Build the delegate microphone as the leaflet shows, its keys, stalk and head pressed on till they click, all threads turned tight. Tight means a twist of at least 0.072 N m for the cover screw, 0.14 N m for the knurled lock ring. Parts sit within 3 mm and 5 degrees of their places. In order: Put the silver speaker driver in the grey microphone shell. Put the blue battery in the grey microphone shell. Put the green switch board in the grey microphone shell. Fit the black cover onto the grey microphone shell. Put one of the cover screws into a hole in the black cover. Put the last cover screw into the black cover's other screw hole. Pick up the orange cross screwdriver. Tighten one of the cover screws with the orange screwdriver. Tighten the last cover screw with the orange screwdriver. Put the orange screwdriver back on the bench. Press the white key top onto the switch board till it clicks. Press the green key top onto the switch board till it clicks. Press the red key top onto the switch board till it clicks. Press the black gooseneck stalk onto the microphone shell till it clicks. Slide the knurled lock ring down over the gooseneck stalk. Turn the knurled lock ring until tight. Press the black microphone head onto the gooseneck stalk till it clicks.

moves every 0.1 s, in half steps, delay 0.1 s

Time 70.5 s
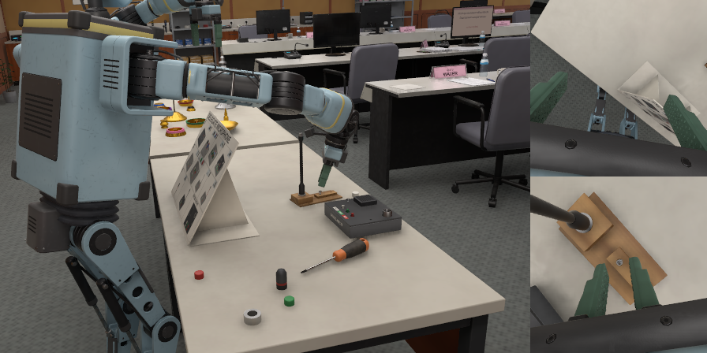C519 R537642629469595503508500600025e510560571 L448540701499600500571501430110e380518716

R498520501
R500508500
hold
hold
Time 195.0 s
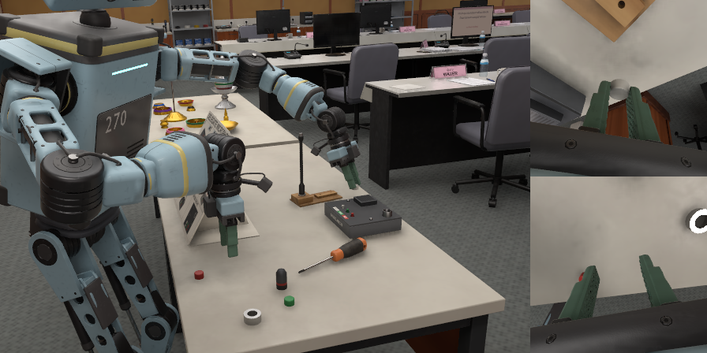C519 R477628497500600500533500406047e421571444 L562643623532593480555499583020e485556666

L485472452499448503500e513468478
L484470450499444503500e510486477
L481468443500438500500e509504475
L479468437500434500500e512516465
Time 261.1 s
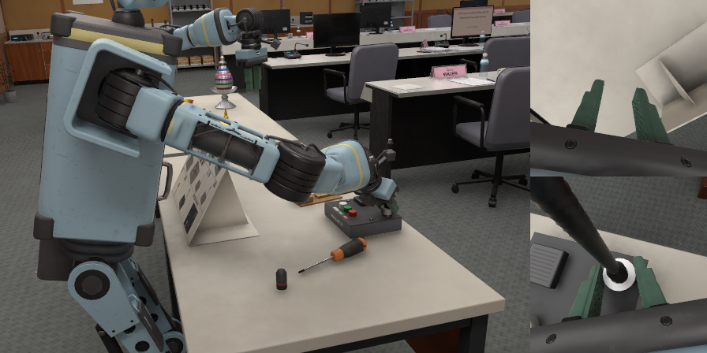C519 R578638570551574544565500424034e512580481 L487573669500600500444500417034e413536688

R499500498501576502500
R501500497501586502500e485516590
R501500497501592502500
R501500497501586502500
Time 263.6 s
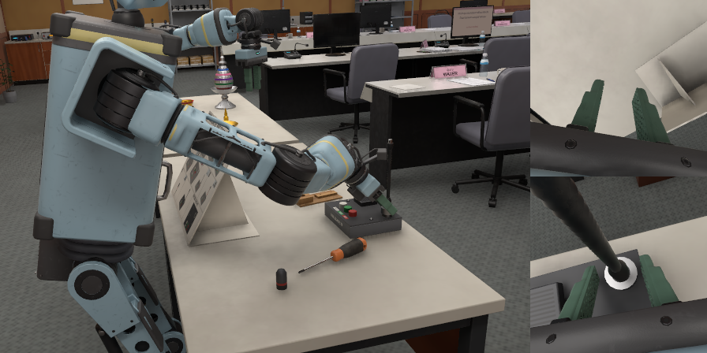C519 R578638570564574521531500405048e509585490 L486573669500600500444500417034e413536688

R500498504502440499500
R500498504500450500500
R501496502500454500500
R500500500500454500500
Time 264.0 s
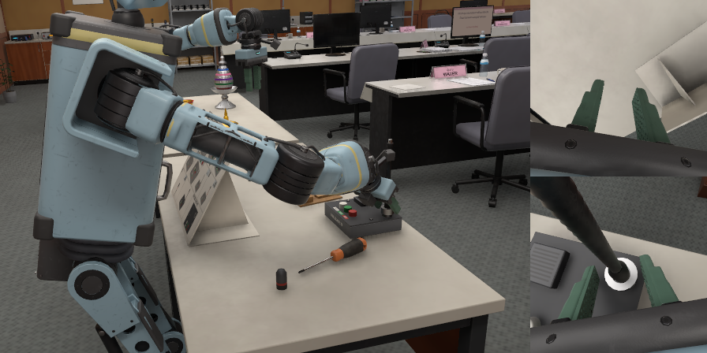C519 R577638571546574549572500431048e512580481 L486573669500600500444500417034e413536688

R500500500500454500500e509480505
R498500501500454500500
R499496503500456500500
R494502502500456500500
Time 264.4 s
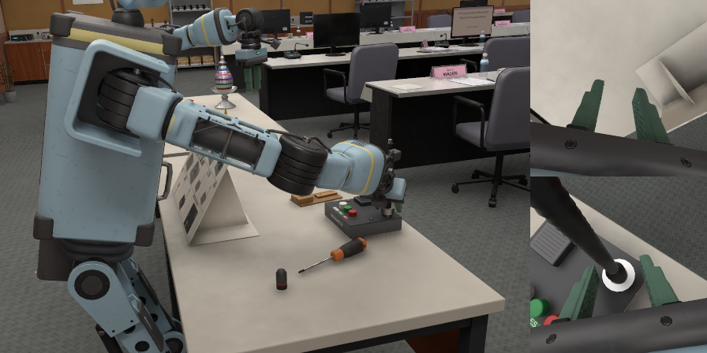C519 R577637571528574561591500459048e513577481 L486573669500600500444500417034e413536688

R496500502500454500500
R498500501500456500500
R496500502499458498500
R496500502499470498500
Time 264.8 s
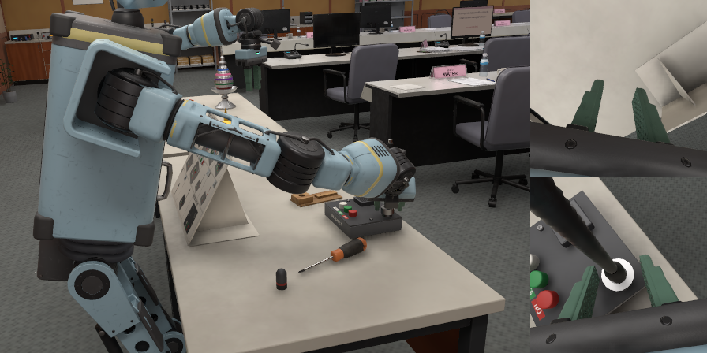C519 R577637571506574567599501490048e512578491 L486573669500600500444500417034e413536688

R498498501
hold
hold
hold
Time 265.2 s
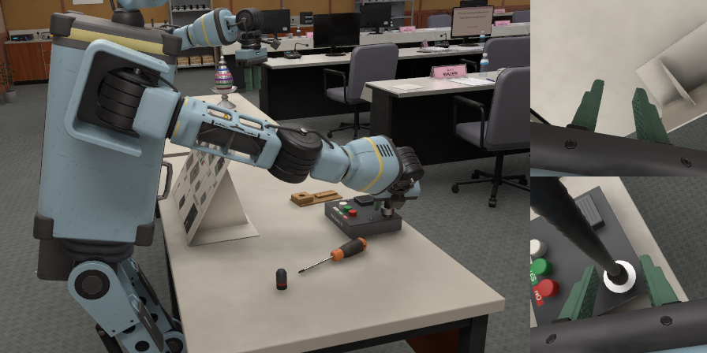C519 R576637571497574568600500503048e512576499 L486574669500600500444500417034e413536688

hold
R500502500500500500460
R500500500500500500460
R500500500500500500460
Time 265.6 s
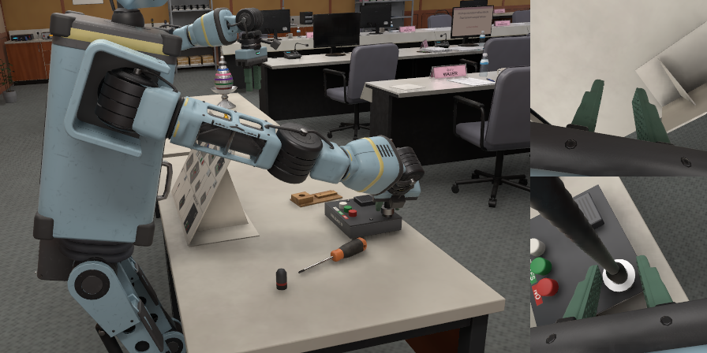C519 R576637571497574568600501503035e512576499 L486573669500600500444500417034e413536688

hold
R502500499500504500500
R504500498500520500500
R504500500500534500500
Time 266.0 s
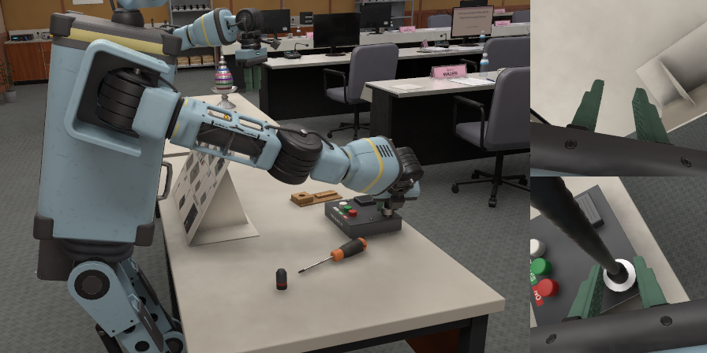C519 R576637571499574567600501501034e512577498 L486573669500600500444500417034e413536688

R504500498500542500500e505502431
R504500498500544500500
R504500498500546500500
R504500498500544500500
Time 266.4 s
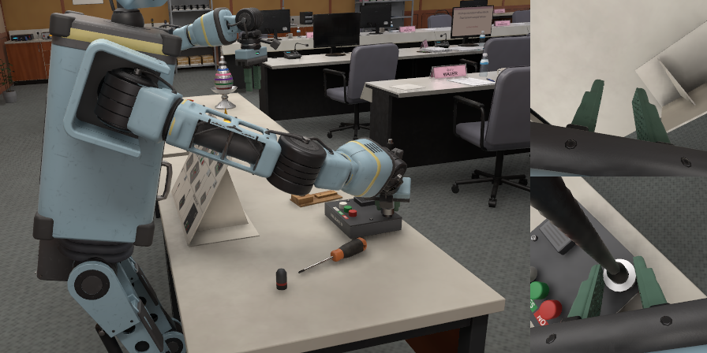C519 R577638571520574564595500470034e513578484 L486573669500600500444500417034e413536688

R502502499500544500500e499502481
R502502499500544500500e491522489
R502502499500546500500
R500502500500546500500
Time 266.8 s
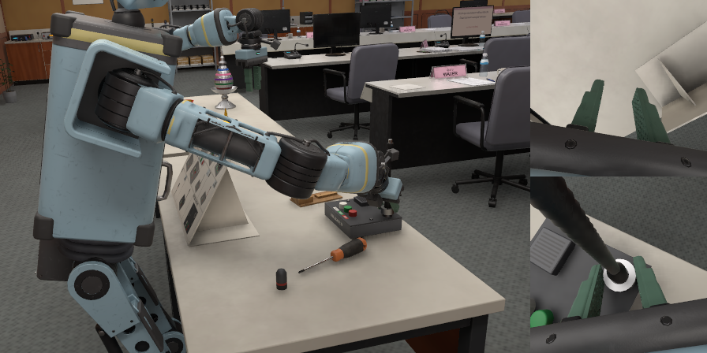C519 R578638571540574554580500440034e513578480 L486574669500600500444500417034e413536688

R500504500500552500500
R501504497501564502500
R501504497501574502500
R501504497501584502500
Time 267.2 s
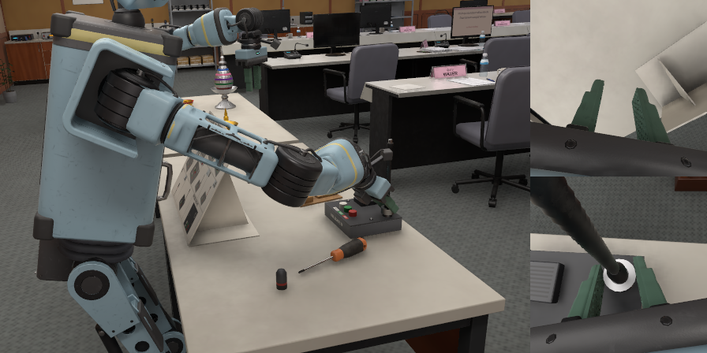C519 R578638570560574532547500412034e511583484 L486573669500600500444500417034e413536688

R500504496500592500500
R500504496500588500500
R500504496501578502500e476482616
R499504498503566501500
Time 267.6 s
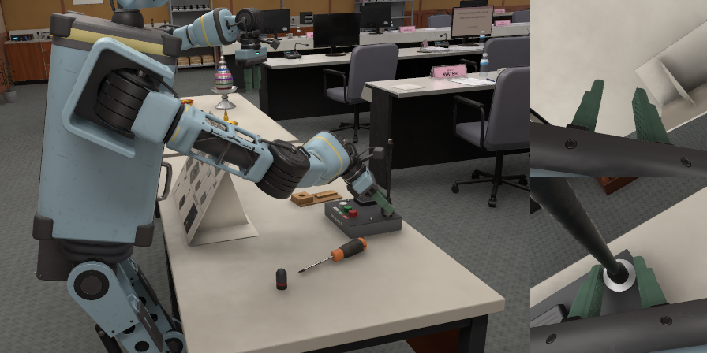C519 R579638568567573490485500401034e506587504 L486573669500600500444500417034e413536688

R499504498500552500500
R498504501500534500500
R498504501501516502500
hold
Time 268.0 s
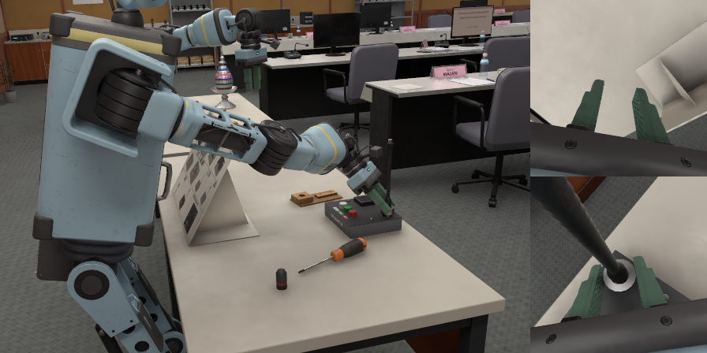C519 R578638568560573468454500411034e501581524 L486574669500600500444500417034e413536688

hold
hold
R499504503501500502514
hold
hold
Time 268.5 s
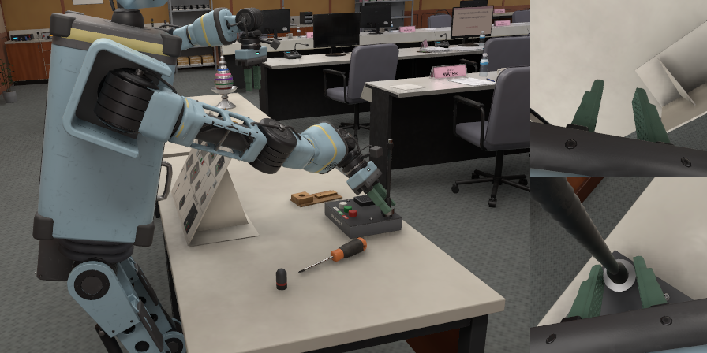C519 R578638568560573468453500412037e500580526 L486573669500600500444500417034e413536688

hold
R500502500500494500500
R500502500500478500500
R500502500500460500500
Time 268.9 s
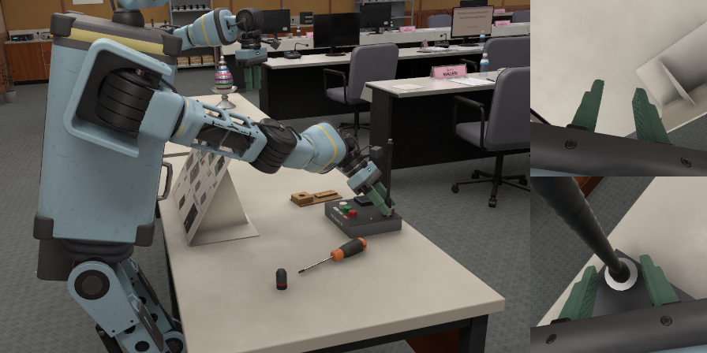C519 R578638569560573469455500411048e500580525 L486573669500600500444500417034e413536688

R501502502501440502500
R500502504501424502500e529520380
R499500507500416500500
R497500508502410499500
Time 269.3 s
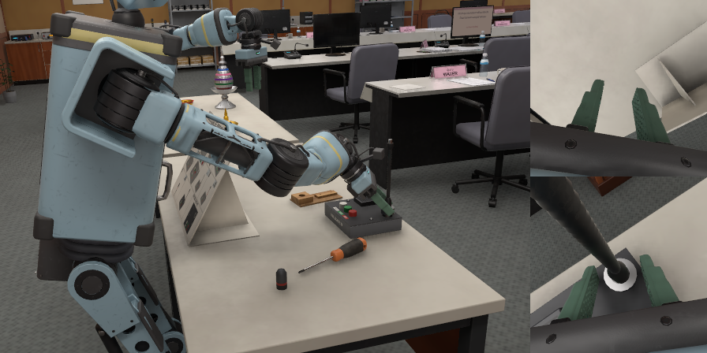C519 R579638569567574496494500400048e506587503 L486573669500600500444500417034e413536688

R497502508503404501500e518482400
R498500505502416499500
R498496505502436499500
R498500505500450500500
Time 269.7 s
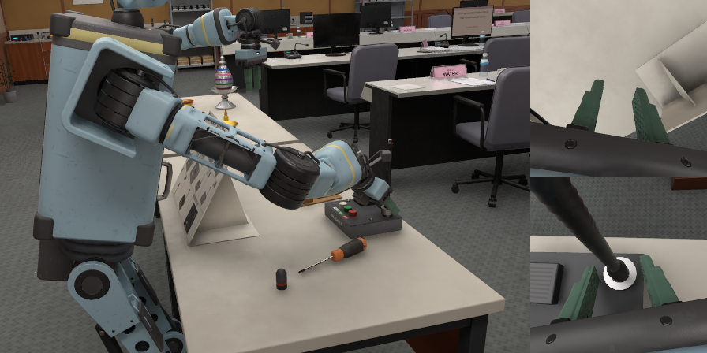C519 R578638570556573538556500417048e510584483 L486573669501600500444500417034e413536688

R501498502500454500500
R500500500500454500500
R500500500500454500500
R499498503500454500500
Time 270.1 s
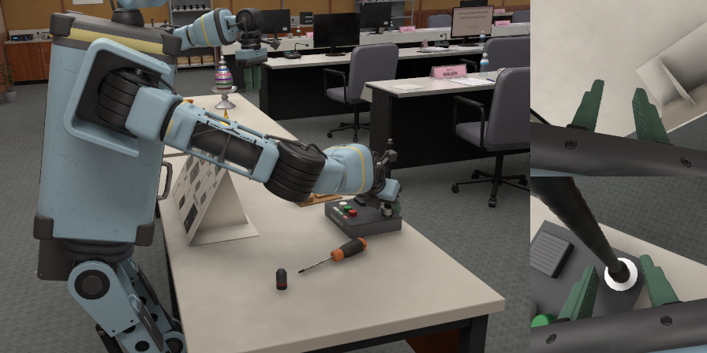C519 R577638571539573556582500442048e512579480 L486574669500600500444500417034e413536688

R497498503500454500500
R494500502500456500500
R494502502500456500500
R496500502500456500500
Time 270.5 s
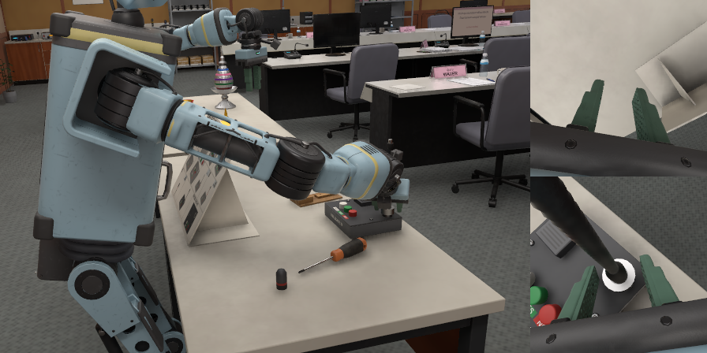C519 R577638571518573565596501472048e512579484 L486573669500600500444500417034e413536688

R496500502499456498500
R496500502499468498500
R497500499500484500500
hold
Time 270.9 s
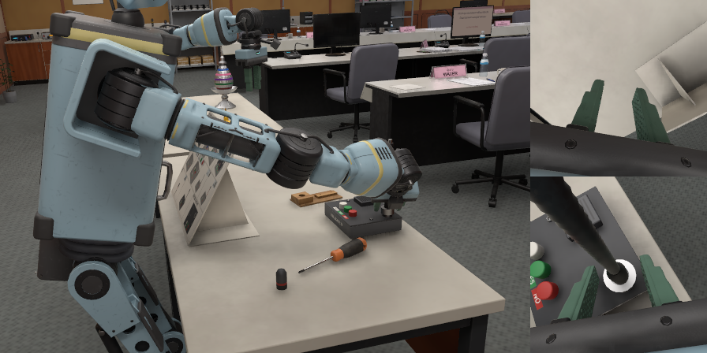C519 R576638572499573568600500501048e512578497 L486573669500600500444500417034e413536688

hold
hold
R500500500499500498460
R500500500499500498460
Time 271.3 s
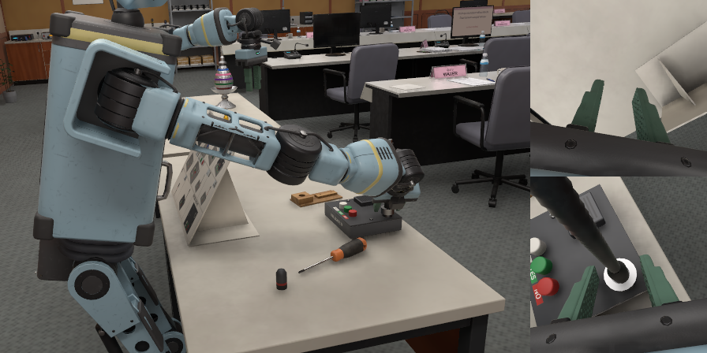C519 R576638571497573568600501503048e512577499 L486573669500600500444500417034e413536688

R500502500500500500460
hold
R500502500500510500500
R503502501500526500500
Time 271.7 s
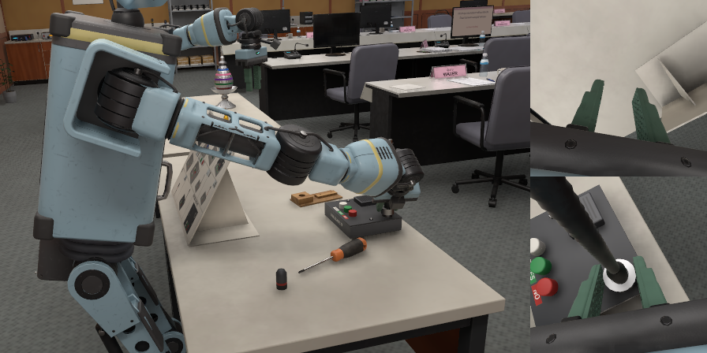C519 R576638571498573568600500503034e512577499 L486573669500600500444500417034e413536688

R503502501500536500500e502510430
R503502501500542500500
R503502501501544502500
R502502499503544501500
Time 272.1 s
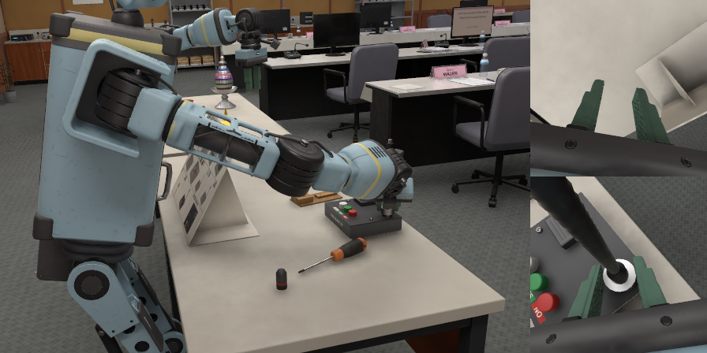C519 R577638571514573567598500479034e512579486 L486573669500600500444500417034e413536688

R500502500502544499500e500494474
R500502500501544502500e494510485
R499502503501544502500e488526496
R499502503501544502500
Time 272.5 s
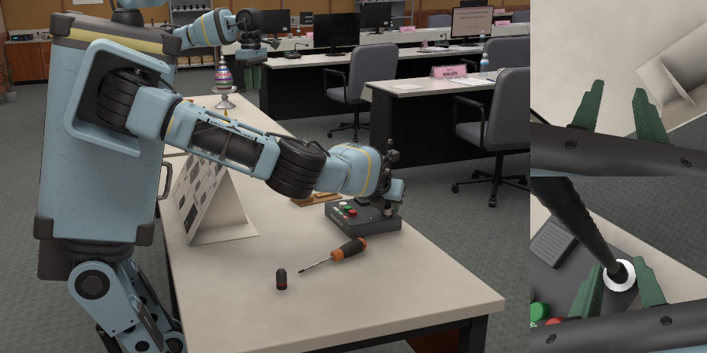C519 R577638571536573558585500448034e512579480 L486573669500600500444500417034e413536688

R499502503501546502500
R500502500501556502500
R500502500503570501500
R500502500503580501500
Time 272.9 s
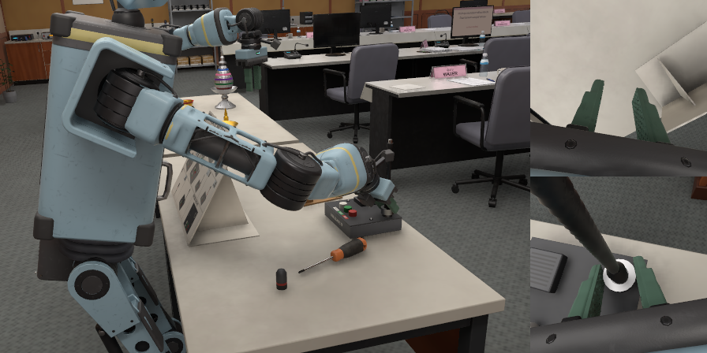C519 R578638570555573541561499420034e509584482 L487573669500600500444500417034e413536688

R501502497503590501500
R501502497503592501500e481504613
R501502497503582501500
R501502497503572501500
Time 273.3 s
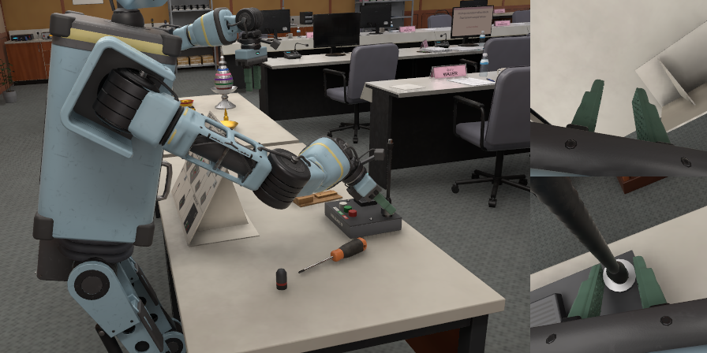C519 R579638569569572500501500400034e505589501 L486573669500600500444500417034e413536688

R499500498503560501500
R500500500502546499500
R500500500502528499500
R501500502
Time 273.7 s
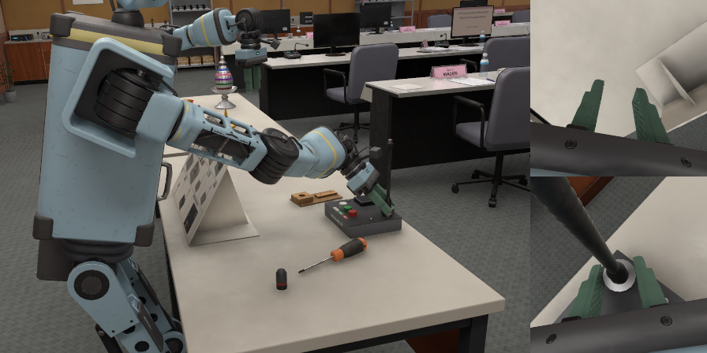C519 R578638568563572470457500410034e500583522 L486573669500600500444500417034e413536688

hold
hold
R502500504502500499514
hold
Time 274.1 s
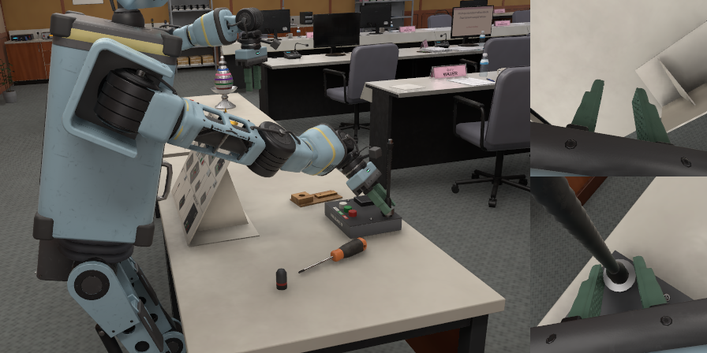C519 R578638568561572468453501412034e499582525 L486573669500600500444500417034e413536688

hold
hold
hold
hold
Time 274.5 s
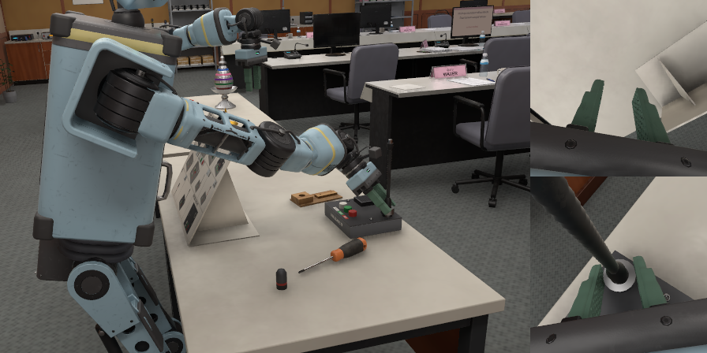C519 R578638568561572468453501412034e499582526 L486573669500600500444500417034e413536688

R499502498501500502500
R500502500501488502500
R501500502500468500500
R501502502500450500500
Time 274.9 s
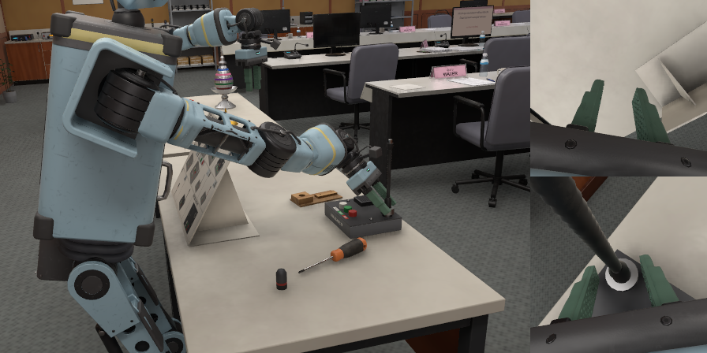C519 R578638569562573470456501410048e500583523 L486573669500600500444500417034e413536688

R502502504500434500500e526528388
R500500504500422500500
R496500506500414500500
R497502508500408500500
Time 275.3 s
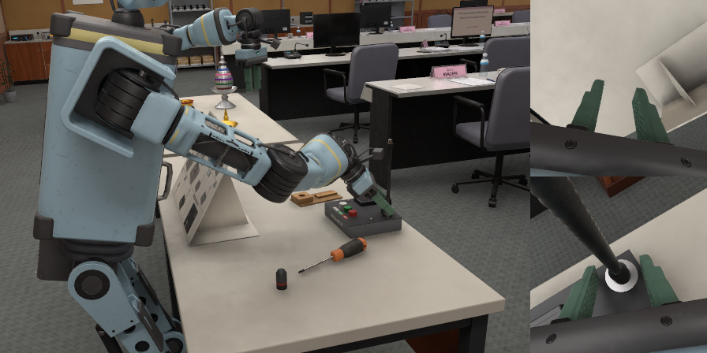C519 R579638569569572501500501400048e505589501 L486573669501600500444500417034e413536688

R497500508500408500500e522474409
R498498505502424499500
R500498504502442499500
R500498504500450500500
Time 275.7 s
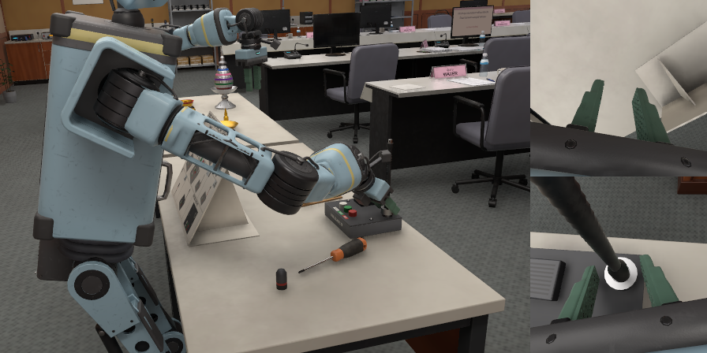C519 R578638570556572541559501419048e509586482 L486573669500600500444500417034e413536688

R499498503500454500500
R500498500500454500500
R500498500500454500500
R499498503500456500500
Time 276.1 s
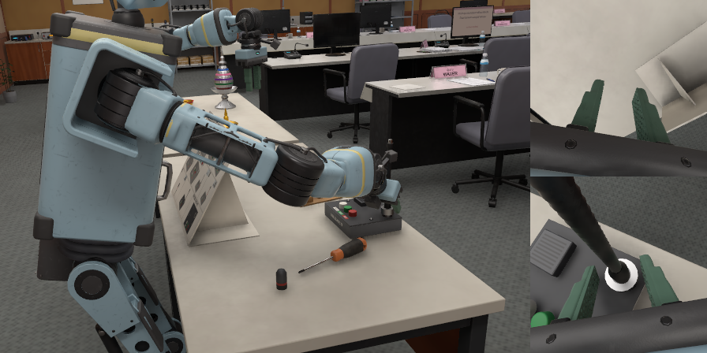C519 R577638571537572558584501445048e511580479 L486573669500600500444500417034e413536688

R497500503500456500500
R494500502500454500500
R496500502500454500500
R496500502500456500500
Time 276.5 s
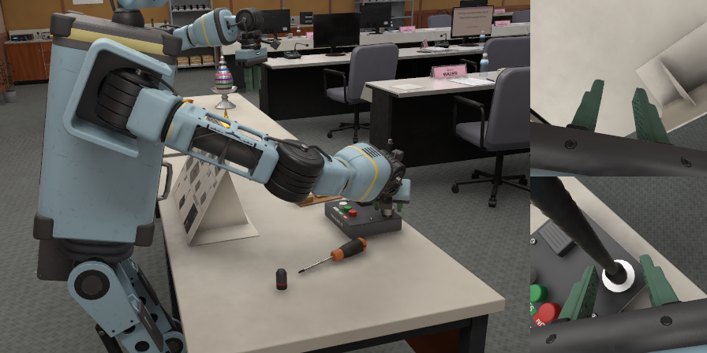C519 R577638571516572567597501476048e512581484 L486573669500600500444500417034e413536688

R496500502499460498500
R496500502499474498500
hold
hold
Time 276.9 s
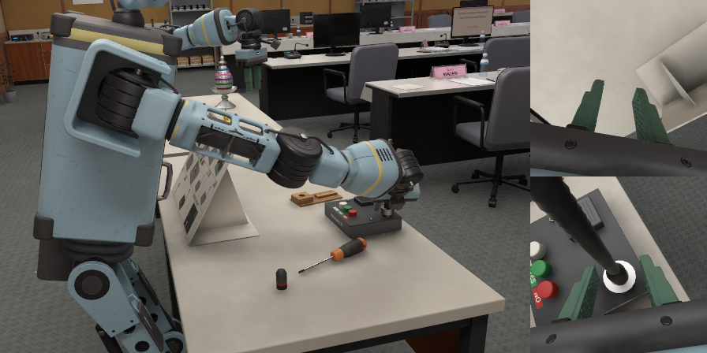C519 R576637572498572570600501503048e512578498 L486573669500600500444500417034e413536688

hold
R501500497500500500460
R500500500500500500460
R500500500500500500460
